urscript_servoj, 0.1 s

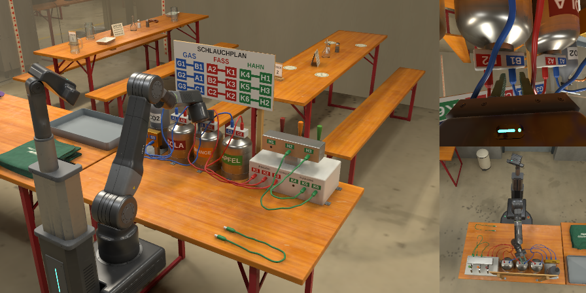R joints -5 39 67 63 25 108, 784 113 251, 79 44 -43, -49 87 0, 29. Torso joints 374. Base. Camera -946 -1060 1099, 76 48 -43, 53 -85 -1
servoj([-0.0814, 0.6737, 1.1758, 1.1036, 0.4297, 1.8803])
rq_move(188)
set_torso([0.374])
set_base([0.000, 0.000, 0.0000])

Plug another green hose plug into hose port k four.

servoj([-0.0645, 0.6290, 1.2221, 1.1164, 0.4438, 1.8610])
rq_move(176)
